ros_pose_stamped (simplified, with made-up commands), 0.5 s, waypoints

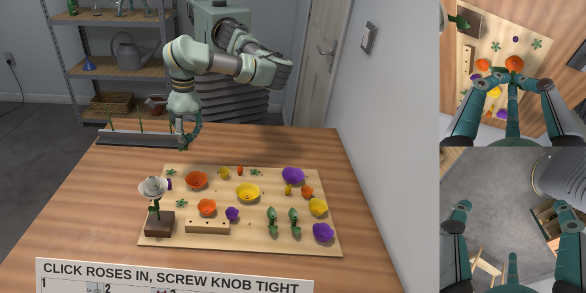R 348 -399 343, 0 0 -100, 0 100 0, 142, tips 0 -82 147, 71 41 147, -71 41 147. L 345 606 191, 5 6 -100, 44 -90 -3, 6, tips 0 10 146, 10 -6 146, -9 -5 146. Base. Camera 492 1307 672, -28 -76 -58, -94 34 0
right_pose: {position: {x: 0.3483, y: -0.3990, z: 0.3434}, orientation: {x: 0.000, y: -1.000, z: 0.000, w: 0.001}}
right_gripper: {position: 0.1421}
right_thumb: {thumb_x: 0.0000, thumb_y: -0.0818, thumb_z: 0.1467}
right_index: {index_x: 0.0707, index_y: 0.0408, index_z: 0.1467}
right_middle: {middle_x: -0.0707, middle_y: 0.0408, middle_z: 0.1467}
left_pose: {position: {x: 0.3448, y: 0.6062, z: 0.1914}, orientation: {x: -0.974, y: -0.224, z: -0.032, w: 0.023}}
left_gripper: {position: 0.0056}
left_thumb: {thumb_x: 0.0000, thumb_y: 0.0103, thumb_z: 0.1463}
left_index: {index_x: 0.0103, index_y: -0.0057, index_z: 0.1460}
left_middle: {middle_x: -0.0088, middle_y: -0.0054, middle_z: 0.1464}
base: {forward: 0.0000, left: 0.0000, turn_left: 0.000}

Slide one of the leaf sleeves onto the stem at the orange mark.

right_pose: {position: {x: 0.3483, y: -0.3994, z: 0.3433}, orientation: {x: 0.000, y: -1.000, z: -0.001, w: 0.000}}
left_pose: {position: {x: 0.4441, y: 0.4236, z: 0.2250}, orientation: {x: -0.964, y: -0.266, z: -0.020, w: 0.014}}
left_gripper: {position: 0.0000}
left_thumb: {thumb_x: 0.0000, thumb_y: 0.0022, thumb_z: 0.1424}
left_index: {index_x: 0.0000, index_y: -0.0003, index_z: 0.1405}
left_middle: {middle_x: 0.0025, middle_y: 0.0013, middle_z: 0.1400}
